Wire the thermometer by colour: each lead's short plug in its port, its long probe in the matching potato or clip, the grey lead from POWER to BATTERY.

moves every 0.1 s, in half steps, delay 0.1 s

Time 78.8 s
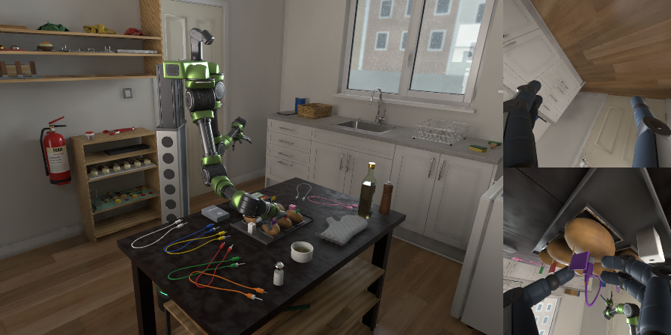C518 R524676591518571568403522503034t500475630i512527631m488525631e456637630 L485668884531576558411544490126t500575645i512426647m488426647e443647784

R475410442498498498500i500498500
R487404452491494496500
R506410473481488492500
R538434504473482490500
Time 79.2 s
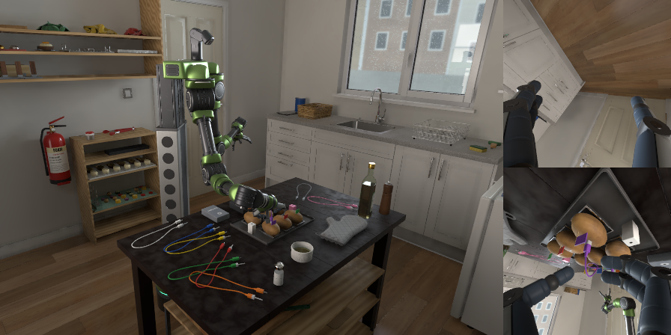C518 R521662582519572567403523502034t500474630i512525631m488525631e457634623 L485668884531576558411544490126t500575645i512426647m488426647e443647784

R568464528469476490500
R588490547467474491500
R599504555465474491500
R602508560466474489500
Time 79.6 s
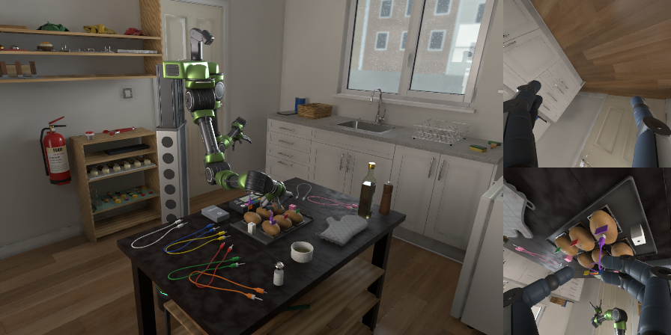C518 R531654585515582556405528485034t500474630i512525631m488525631e462632623 L485668884531576558411544490126t500575645i512426647m488426647e443647784

R604510562468474489500
R603510566468472487500
R604510569468472487500
R603510572468472487500
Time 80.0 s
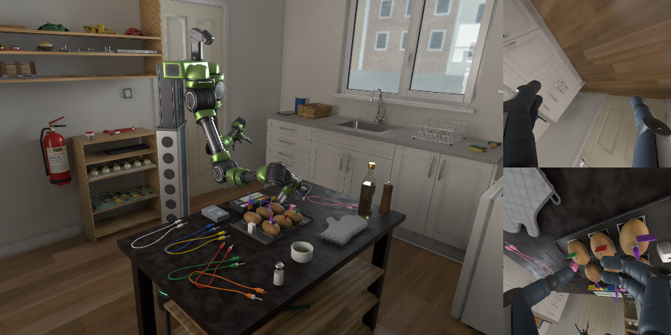C518 R549656595512591540411528464034t500474630i512525631m488525631e470632628 L485668884531576558411544490126t500575645i512426647m488426647e443647784

R603508574470474486500
R602506578470472486500
R600504580470472486500
R599504582469472483500
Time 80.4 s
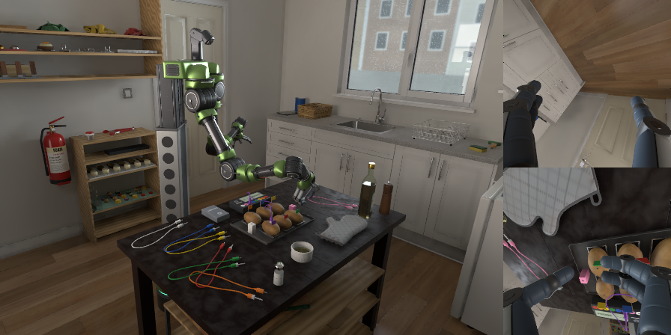C518 R567658607514596525421526444034t500474630i512525631m488525631e479630634 L485668884531576558411544490126t500575645i512426647m488426647e443647784

R597502583469472483500
R596500587471472484500
R592498586471474484500
R580498578475476485500
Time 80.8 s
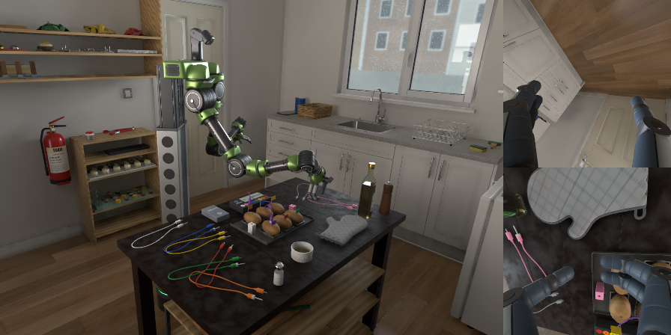C518 R585659622520598510435520427034t500474630i512525631m488525631e487628641 L485668884531576558411544490126t500575645i512426647m488426647e443647784

R562498566480480488500
R537496540
hold
hold
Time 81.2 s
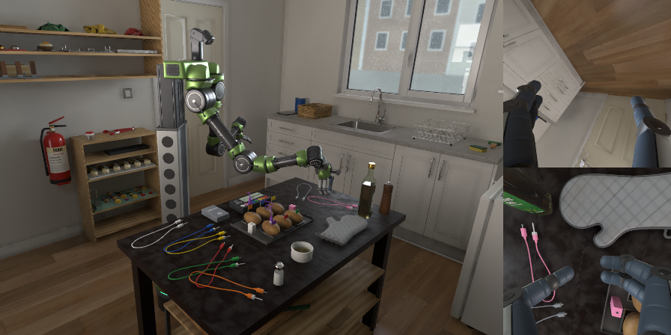C518 R598659634526597500446514417034t500474630i512525631m488525631e493625647 L485668885531576558411544490126t500575645i512426647m488426647e443647784

R498498500
hold
hold
B504505494
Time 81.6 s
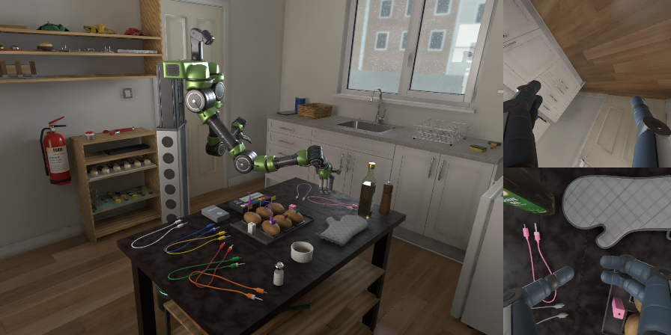C518 R598659634527596500446515417034t500474630i512525631m488525631e494625647 L485668884531576558411544490126t500575645i512426647m488426647e443647784

B511515484
B519526472
B526535463
B532542455
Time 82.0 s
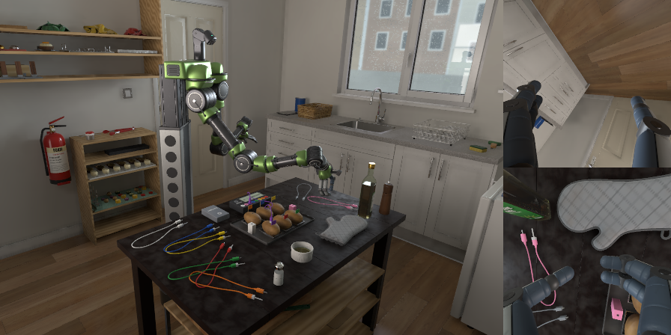C518 R598659630527596498440515422034t500474630i512525631m488525631e495625651 L504667888535575555410544497126t500575645i512426647m488426647e455647791

B536547449
B538549445
B539550444
B539549445
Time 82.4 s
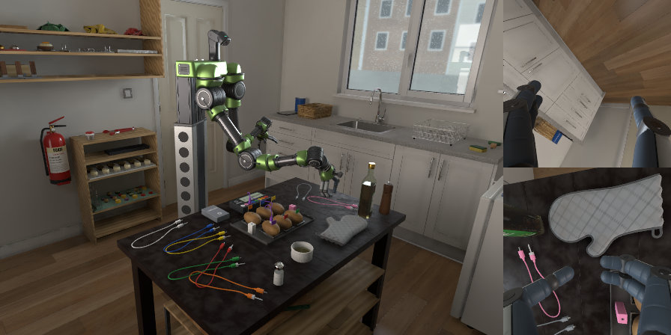C518 R599659623526596494428515432034t500474630i512525631m488525631e500625660 L548668892543576549411544511126t500575645i512426647m488426647e483647804

B536546449
B531540455
B525533464
B518524474
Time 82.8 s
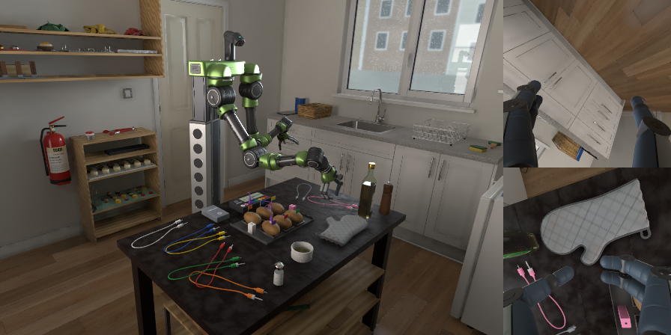C518 R599659617525596490420514442034t500474630i512525631m488525631e505625665 L582668891549576543413544522126t500575645i512426647m488426647e504647811

B510514485
hold
hold
hold
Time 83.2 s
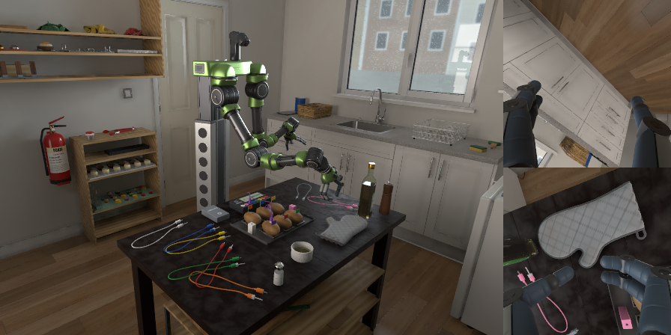C518 R598659615524596489418515445034t500474630i512525631m488525631e507625667 L592668889551576541414544526126t500575645i512426647m488426647e513647813

R500500500
hold
hold
hold
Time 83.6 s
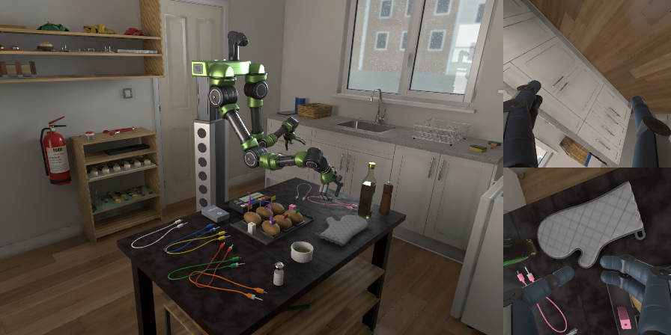C518 R598659614524596490418515445034t500474630i512525631m488525631e507625667 L591668889551576541414544526126t500575645i512426647m488426647e513647813

hold
hold
hold
hold
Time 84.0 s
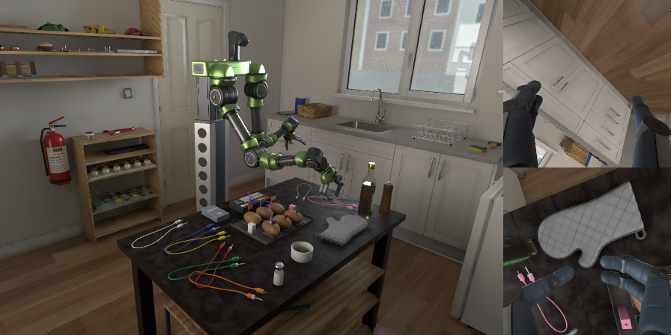C518 R598659614524596490418515445034t500474630i512525631m488525631e507625667 L591668889551576541414544526126t500575645i512426647m488426647e513647813

hold
R505474507493496494500
R511450517486492489500
R521430529477488481500
R528424541472486478500
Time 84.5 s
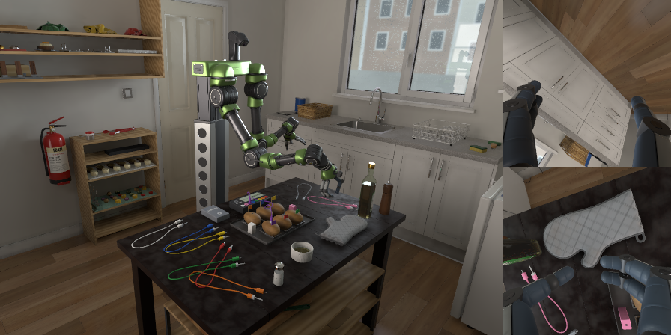C518 R599654616529595485420515442034t500474630i512525631m488525631e506626668 L591668889551576541414544526126t500575645i512426647m488426647e513647813

R539428551468482477500
R545440558468482477500
R554458564466480479500
R559474571466480479500
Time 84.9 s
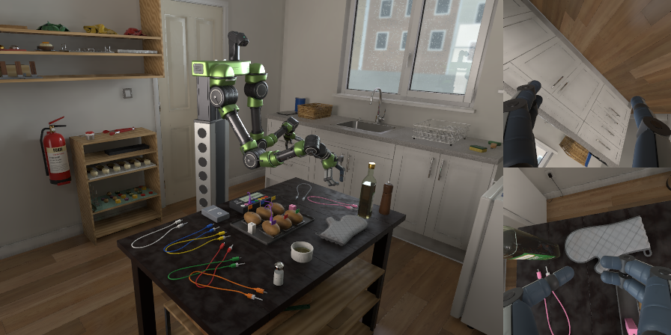C518 R607642624543586472429513431034t500474630i512525631m488525631e506629674 L591668889551576541414544526126t500575645i512426647m488426647e513647813

R563490578465478481500
R567504583465478483500
R572518588464476484500
R573530591464476486500
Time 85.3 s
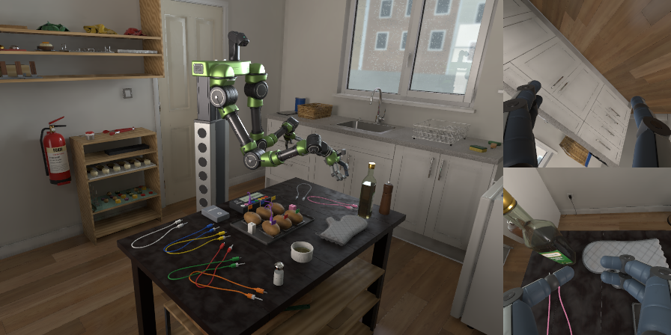C518 R619640638557573461440505420034t500474630i512525631m488525631e506632682 L591668889551576541414544526126t500575645i512426647m488426647e513647813

R575538593466476489500
R575544593465476491500
R573556591468476497500
R568570586471476502500
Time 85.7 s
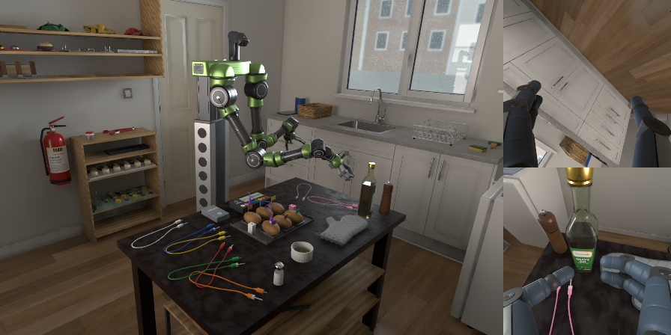C518 R633647654567560456452490413034t500474630i512525631m488525631e507633690 L591668889551576541414544526126t500575645i512426647m488426647e513647813

R562586576476478509500
R554598566481480514500
R546610554485482521500
R538612545489486524500
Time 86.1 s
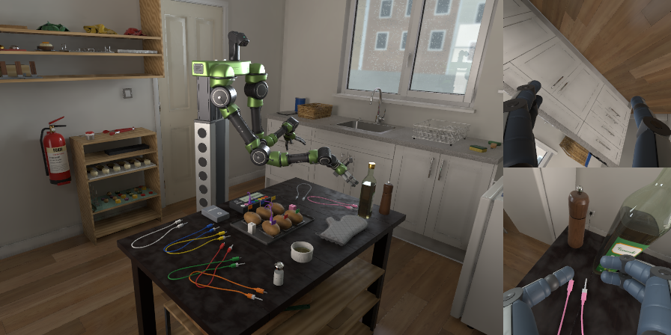C518 R644663667569558456464475410034t500474630i512525631m488525631e514630695 L591668889551576541414544526126t500575645i512426647m488426647e513647813

R526602532491490523500
R514582523494492519500
R503552513497496514500
hold
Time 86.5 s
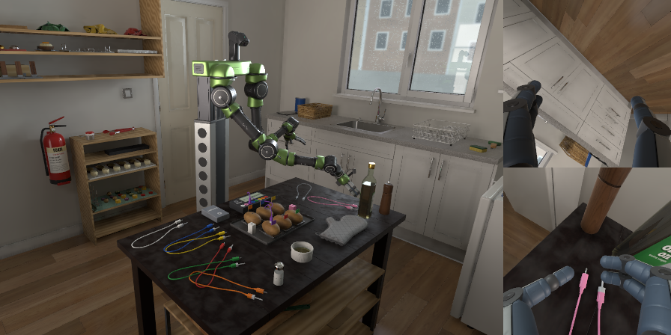C518 R649680673563564457474465410034t500474630i512525631m488525631e524623696 L591668889551576541414544526126t500575645i512426647m488426647e513647813

hold
hold
hold
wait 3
R496496497
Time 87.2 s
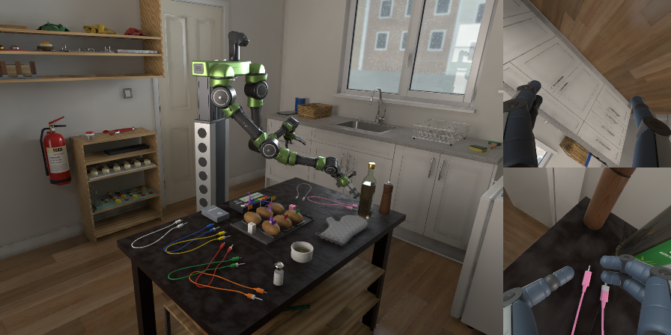C518 R649682673562565457475465410034t500474630i512525631m488525631e526621696 L591668889551576541414544526126t500575645i512426647m488426647e513647813

hold
hold
hold
R495512495500498500500t500504500i500496500m500495500
R491526492t500505500i500495500
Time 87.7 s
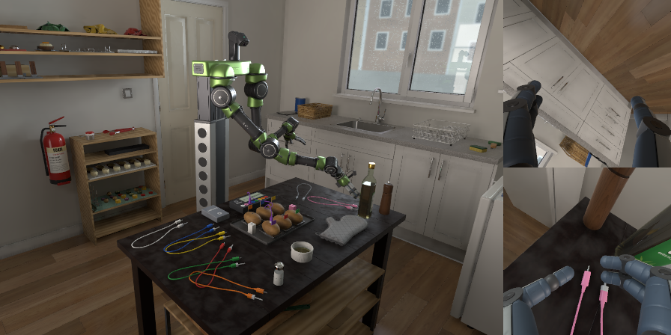C518 R649682673562565457475465410034t500474630i512525631m488525631e526621696 L591668889551576541414544526126t500575645i512426647m488426647e513647813

R488536489502496500500t500505500i500495500m500495500
R488538489t500501500i500499500m500499500
R490536490t500506497i500496498m500495498
R491534492t500502500i500497500m500498500
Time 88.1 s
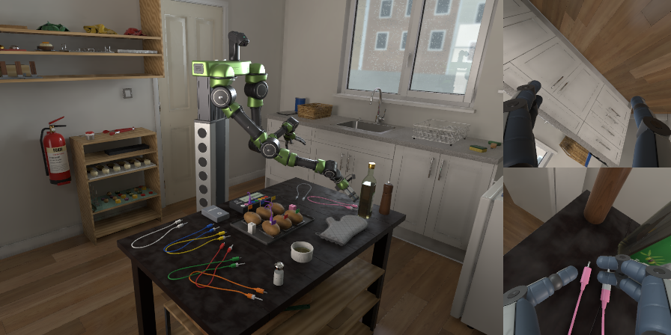C518 R647687672563566459477465409024t500479630i512521631m488520631e527620695 L591668889551576541414544526126t500575645i512426647m488426647e513647813

R493528496t500506497i500496498m500496498
R494520499t500501502i500498501m500498501
R498510500t500503501i500496500m500496500
R498506500t500503502i500496501m500496501
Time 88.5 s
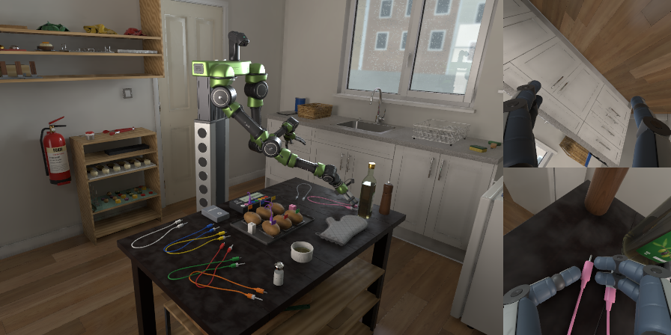C518 R647693671563566459477465409016t500484628i512517629m488517630e529618694 L591668889551576541414544526126t500575645i512426647m488426647e513647813

Rt500504500i500496500m500495500
Rt500504500i500496500m500495500
R496502499t500504500i500495500m500495500
Rt500504500m500495500
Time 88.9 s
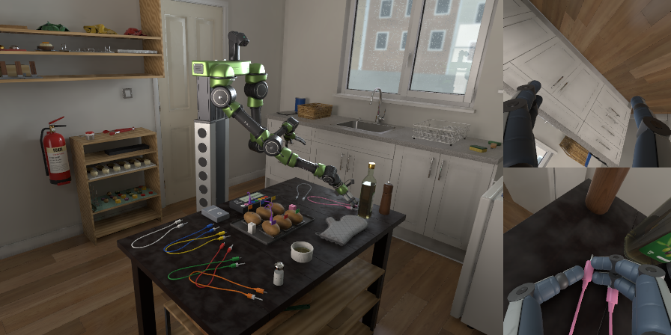C518 R647694671563566459477465409008t500488629i512513630m488513631e530616694 L591668889551576541414544526126t500575645i512426647m488426647e513647813

Rt500499500i500495500m500500501
Ri500495500m500501500
Ri500495500
Rt500506497i500498498m500495498
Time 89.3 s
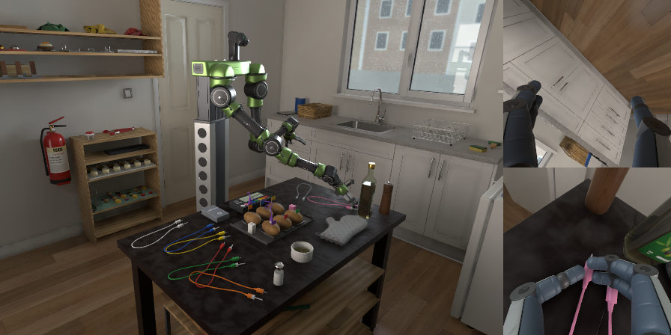C518 R647694671563566459477465409005t500488629i512507630m488513631e530616694 L591668889551576541414544526126t500575645i512426647m488426647e513647813

Rt500514492i500493495m500489495
Rt500520485i500488491m500483491
Ri500488492m500481489
R494498499t500516488m500479488
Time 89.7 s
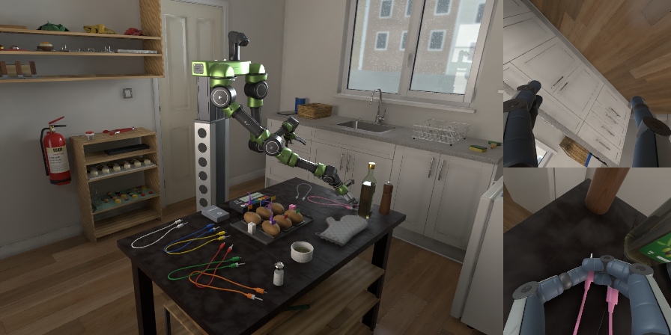C518 R647694671563566459477465409000t500493626i512501627m488513630e530616694 L591668889551576541414544526126t500575645i512426647m488426647e513647813

R494496499t500515489
hold
R496494499t500514491i500494496
Rt500511494i500496498m500482490
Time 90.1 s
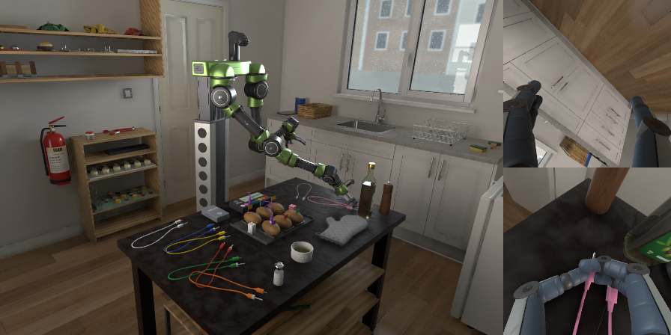C518 R647694671563566459477465409000t500494626i512499625m488513631e529617694 L591668889551576541414544526126t500575645i512426647m488426647e513647813

Rt500507497i500499500m500485492
Rt500504498i500501500m500487493
R498498500t500505498
hold
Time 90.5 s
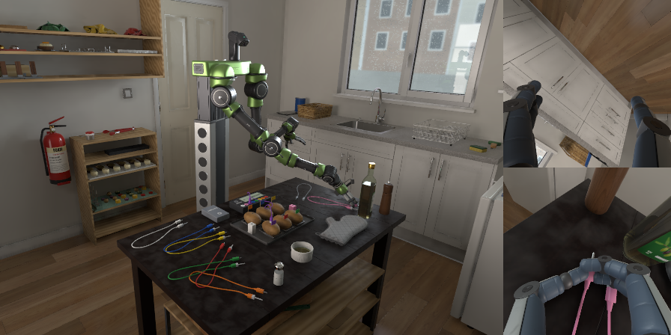C518 R647693671563566459477465409000t500493627i512500627m488513631e529617694 L591668889551576541414544526126t500575645i512426647m488426647e513647813

hold
R498488500
R498476500
R496458499
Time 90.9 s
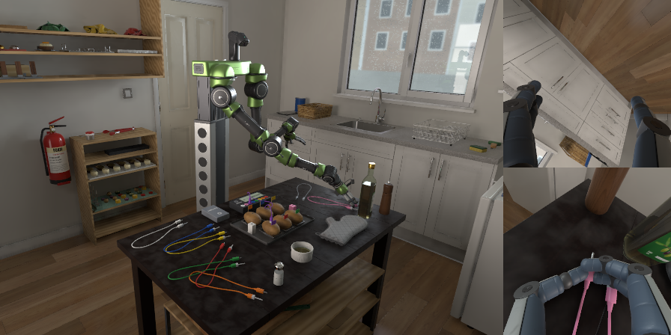C518 R647693671563566459477465409000t500493628i512501627m488513631e529617694 L591668889551576541414544526126t500575645i512426647m488426647e513647813

R496440499
R495412497
R491390496502502500500
R475376495508508500500
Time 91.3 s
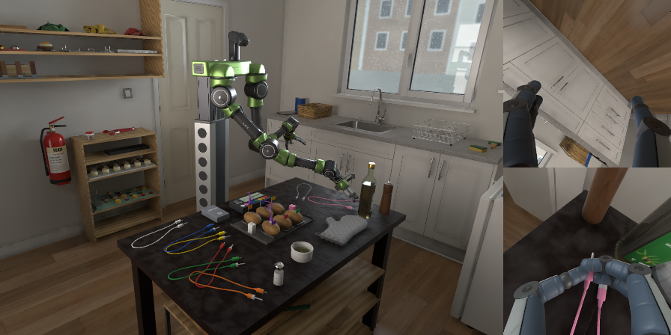C518 R647684671563566459477465409000t500493628i512501627m488513631e525622695 L591668889551576541414544526126t500575645i512426647m488426647e513647813

R459376492514514501500t500508496i500497499m500485491
R435388489522520501500t500510494i500496497m500483489
R419402487526526501500t500511492i500494496m500482488
R409424487531530500500t500513491i500493495m500480486
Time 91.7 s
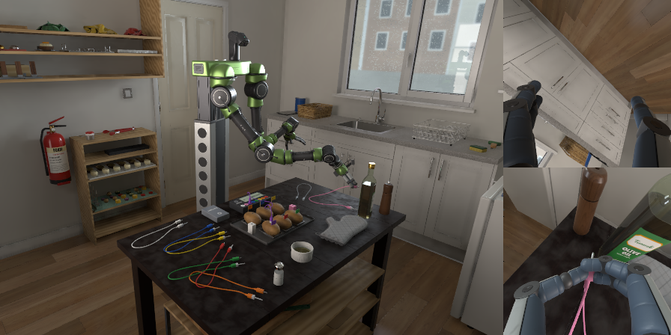C518 R641663669560569460471472409000t500493628i512501627m488513631e518627695 L591668889551576541414544526126t500575645i512426647m488426647e513647813

R405444486533532501500t500515489i500492494m500479485
R403460486533532501500t500515489i500492494m500478484
R401472484535532501500t500516489i500492494m500477484
R401478486535532501500
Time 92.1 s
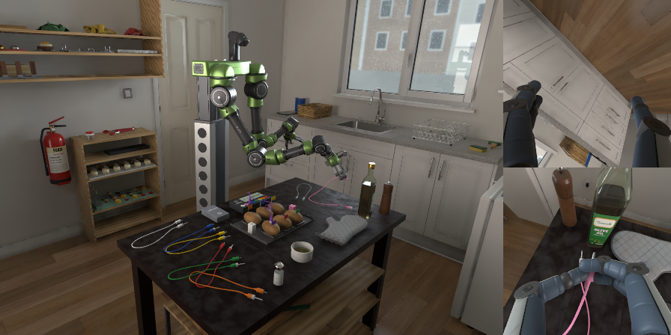C518 R625652667552577463454489412000t500494627i512499626m488513631e508634694 L591668889551576541414544526126t500575645i512426647m488426647e513647813

R401484486535534501500
R402486488535532501500
R403490486533532501500
R403492486532532503500t500515490m500477483
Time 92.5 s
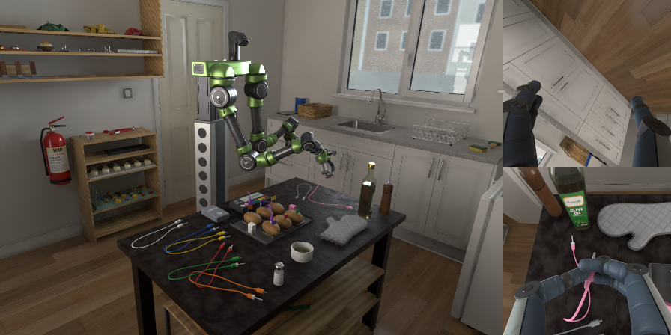C518 R607649665546584471438507422000t500494627i512499626m488513631e497639695 L591668889551576541414544526126t500575645i512426647m488426647e513647813

R401494486532532503500
R401496486534532503500
R400498488535532501500
R400498488535532501500
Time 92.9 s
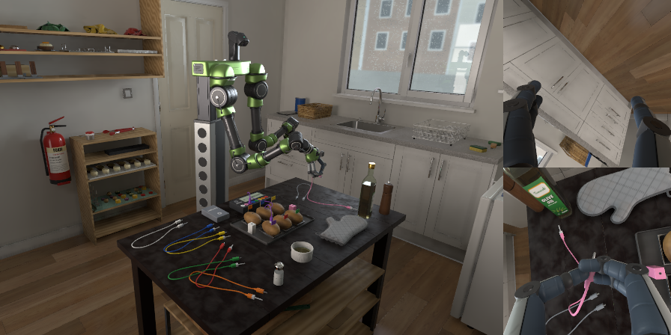C518 R590648663540590480424520438000t500494627i512499626m488513631e486643696 L591668889551576541414544526126t500575645i512426647m488426647e513647813

R400498488533532501500t500513492i500493495
R400498488532532503500t500511494i500495497m500479485
R400498488532532503500t500508497i500497498m500481487
R400498488534534503500t500506498i500499499m500483488
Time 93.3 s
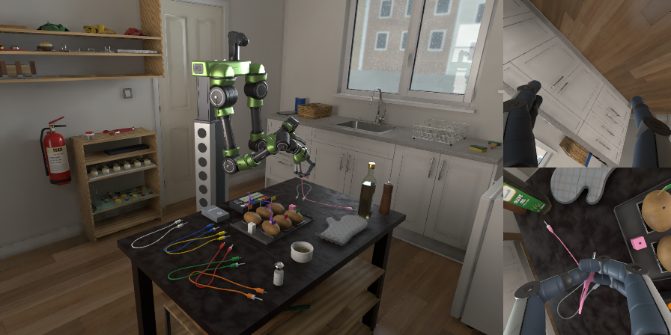C518 R573648661537593491414530459000t500494627i512499626m488513631e475646699 L591668889551576541414544526126t500575645i512426647m488426647e513647813

R400498488535532501500t500508497i500497498m500481487
R400500488535532501500
R402502490533532501500t500506498i500498498m500483488
R402502490532532503500
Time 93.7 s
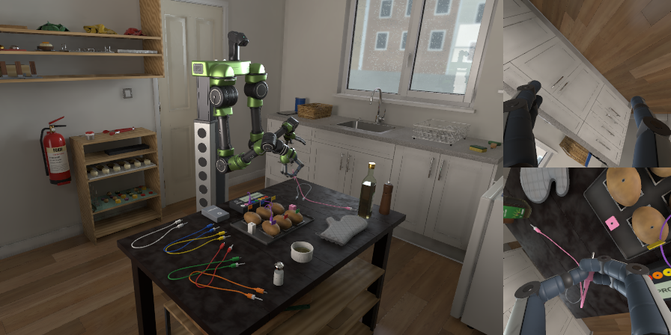C518 R556648659536593504408536484000t500493628i512499627m488513631e466647704 L591668889551576541414544526126t500575645i512426647m488426647e513647813

R402504490532532503500t500509496i500497497m500481487
R400508490534532503500t500507497i500498498m500483488
R400512490535532501500t500509495i500496496m500481486
R400516490533532501500t500511494i500495496m500479485
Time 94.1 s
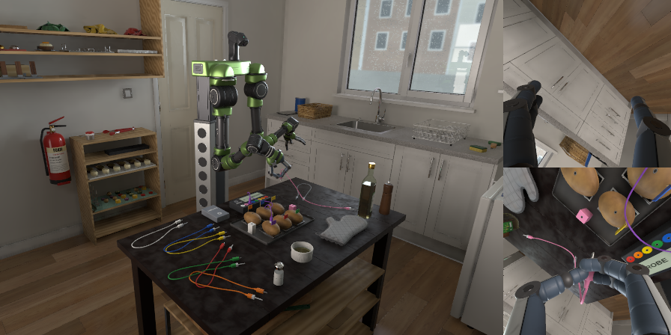C518 R538648657537592516407536510000t500493628i512500627m488513631e459647711 L591668889551576541414544526126t500575645i512426647m488426647e513647813

R402518490532532503500t500513492i500493494m500478483
R402524490532532503500t500514490i500492493m500477481
R402530490534532503500t500515490i500491493m500476481
R402540490534530503500t500515490i500491493m500475481
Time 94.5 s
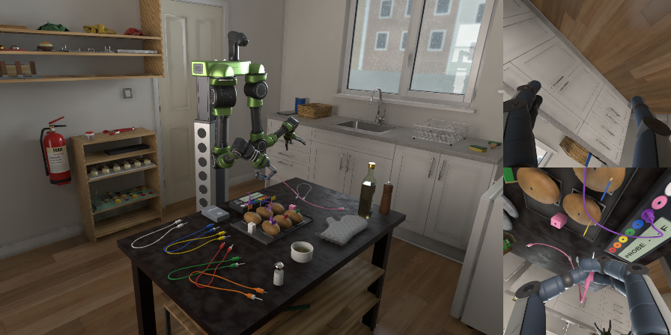C518 R521651655541588526411531535000t500494628i512499627m488513631e457646719 L591668889551576541414544526126t500575645i512426647m488426647e513647813

R402550490532530503500
R406566491530530502500
R414582490528528502500
R436588495522520502500
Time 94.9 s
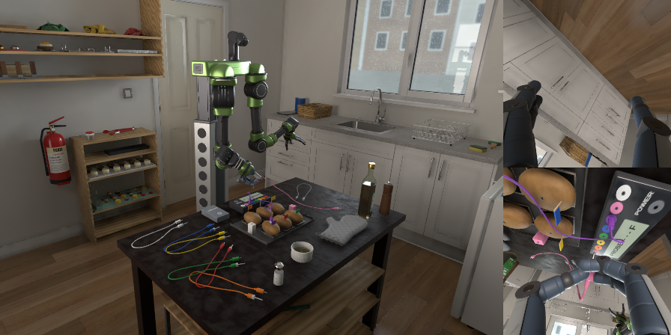C518 R505659654546582535420521556000t500494628i512498627m488513631e460646725 L591668889551576541414544526126t500575645i512426647m488426647e513647813

R460582496514512503500
R480554498
R492528498
Rt500513493i500493495m500476481
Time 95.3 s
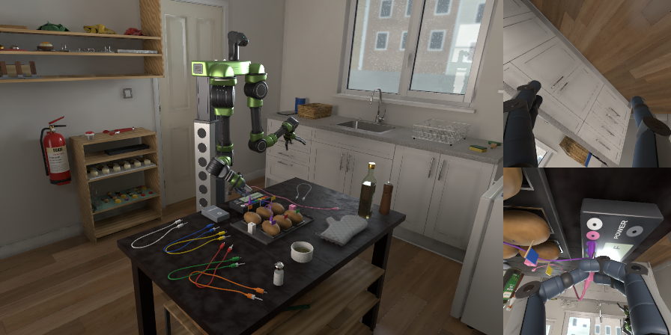C518 R496673653549578539426514565000t500494628i512498627m488513631e463645727 L591668889551576541414544526126t500575645i512426647m488426647e513647813

Rt500510496i500495497m500478484
Rt500506498i500498498m500480485
Rt500503500i500500499m500483488
hold
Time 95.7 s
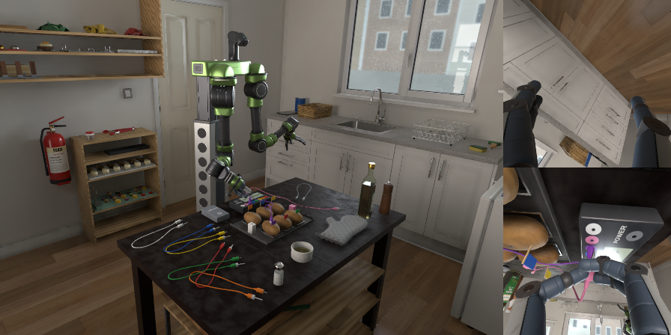C518 R496674653548578539425514565000t500493628i512498627m488513631e463645727 L591668889551576541414544526126t500575645i512426647m488426647e513647813

Rt500504499
hold
hold
R494510499
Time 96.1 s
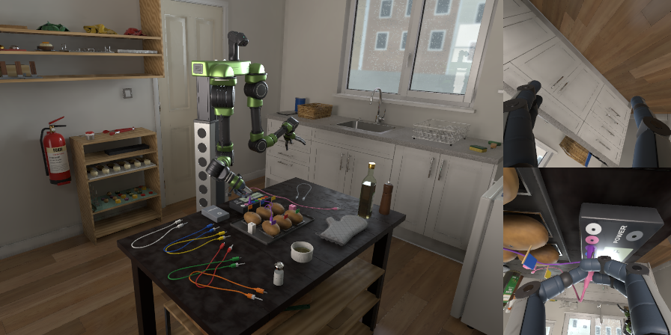C518 R496674653548578539425514565000t500493629i512500628m488513631e463645727 L591668889551576541414544526126t500575645i512426647m488426647e513647813

R491518496
R487526493
R488524491
R491518494
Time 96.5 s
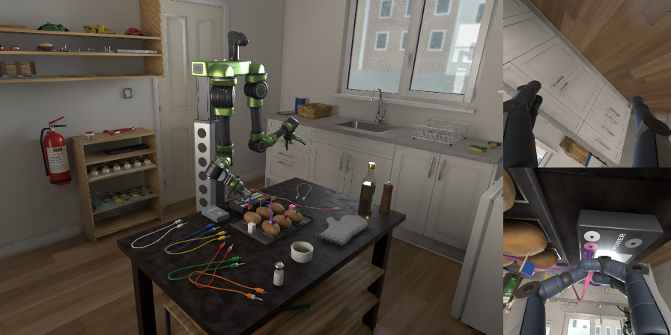C518 R495677652548578539425514565000t500493629i512500628m488513631e463645727 L591668889551576541414544526126t500575645i512426647m488426647e513647813

hold
hold
hold
R509500504
R519500506
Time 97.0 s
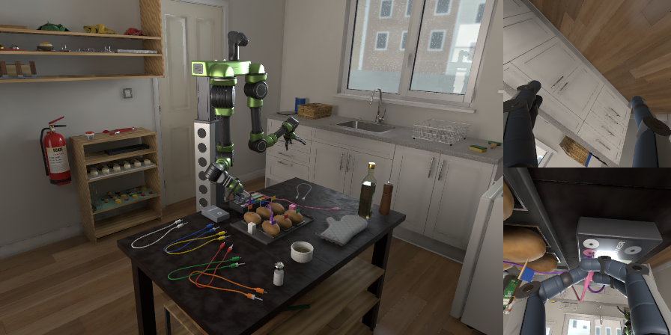C518 R494679652548578539425514565000t500493629i512500628m488513631e464645726 L591668889551576541414544526126t500575645i512426647m488426647e513647813

R519502508
R513504507
R507506506
R503506505
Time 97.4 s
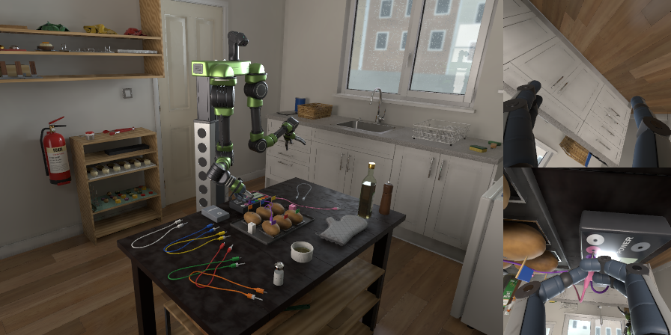C518 R497680653548578539425513565000t500493629i512500628m488513631e463645728 L591668889551576541414544526126t500575645i512426647m488426647e513647813

R501506504
R500506502
R498506500
R495506497
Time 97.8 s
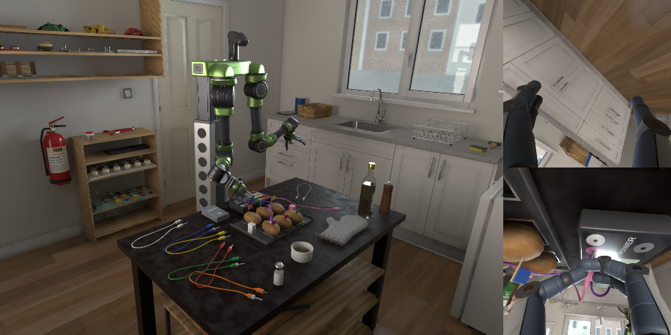C518 R498681653548578539425514565000t500493629i512500628m488513631e463645729 L591668889551576541414544526126t500575645i512426647m488426647e513647813

R489508496
R486508497
R488508498t500507497i500498498m500482488
Rt500509495i500496497m500481486
